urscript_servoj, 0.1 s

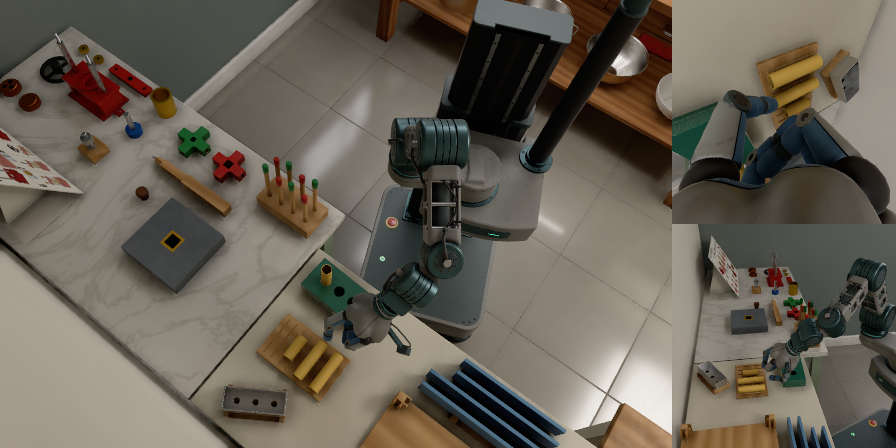R joints 78 -95 28 100 40 33 67, 567 -214 89, 33 -47 -82, 12 -84 53, 31, tips 0 -25 158, -23 0 94, 0 25 159, 17 0 124. Torso joints 515. Base. Camera 894 -172 1335, -43 -9 -90, -27 96 3
servoj([1.3533, -1.6547, 0.4886, 1.7462, 0.6985, 0.5691, 1.1640])
rq_move(206)
set_thumb([0.000, -0.025, 0.158])
set_index([-0.023, 0.000, 0.094])
set_middle([0.000, 0.025, 0.159])
set_ring([0.017, 0.000, 0.124])
set_torso([0.515])
set_base([0.000, 0.000, 0.0000])

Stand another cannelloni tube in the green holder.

servoj([1.4128, -1.6133, 0.5232, 1.6853, 0.5260, 0.5174, 1.4634])
rq_move(205)
set_index([-0.024, 0.000, 0.097])
set_ring([0.021, 0.000, 0.119])
set_base([0.000, 0.000, 0.0003])
